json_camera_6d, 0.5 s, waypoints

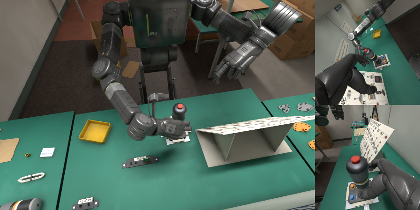R 86 74 665, 20 -3 98, 96 23 -19, 78, tips 15 1 125, 24 94 125, 6 93 125, -10 40 65, -22 39 58. L 267 -113 589, 2 59 81, 91 -35 23, 75, tips 15 -2 124, 23 -92 125, 6 -92 125, -10 -40 66, -22 -39 59. Base. Camera 734, -2 -59 -81
{"right": {"position": [0.086, 0.074, 0.665], "rotation": [0.215, -0.974, -0.075, 0.956, 0.226, -0.189], "gripper": 0.078, "thumb": [0.015, 0.001, 0.125], "index": [0.024, 0.094, 0.125], "middle": [0.006, 0.093, 0.125], "ring": [-0.010, 0.040, 0.065], "little": [-0.022, 0.039, 0.058]}, "left": {"position": [0.267, -0.113, 0.589], "rotation": [-0.421, -0.729, 0.540, 0.907, -0.351, 0.233], "gripper": 0.075, "thumb": [0.015, -0.002, 0.124], "index": [0.023, -0.092, 0.125], "middle": [0.006, -0.092, 0.125], "ring": [-0.010, -0.040, 0.066], "little": [-0.022, -0.039, 0.059]}, "base": [0.000, 0.000, 0.000]}

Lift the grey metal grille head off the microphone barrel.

{"right": {"position": [0.044, 0.101, 0.599], "rotation": [0.402, -0.863, 0.307, 0.908, 0.334, -0.252], "gripper": 0.079, "thumb": [0.015, 0.000, 0.125], "index": [0.024, 0.094, 0.125], "middle": [0.006, 0.094, 0.125], "ring": [-0.010, 0.040, 0.066], "little": [-0.021, 0.039, 0.059]}, "left": {"position": [0.231, -0.095, 0.584], "rotation": [-0.202, -0.789, 0.580, 0.979, -0.177, 0.100], "gripper": 0.076, "thumb": [0.015, -0.001, 0.124], "index": [0.023, -0.092, 0.125], "middle": [0.006, -0.092, 0.125], "ring": [-0.010, -0.040, 0.065], "little": [-0.021, -0.039, 0.059]}, "base": [0.000, 0.000, 0.000]}
